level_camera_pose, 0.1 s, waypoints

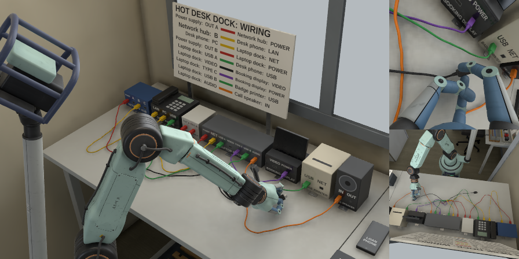R 181 1153 1197, 41 72 56, 86 -10 -50, 31, tips 0 28 102, 19 6 143, 3 23 136. Base. Camera 1179, -4 58 81, 100 7 0
R545788549541572556586490450031t500500500i500500500m500500500 B500500500

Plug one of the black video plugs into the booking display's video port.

R545788549544575549583486446029i498502500m503497498 B500499500
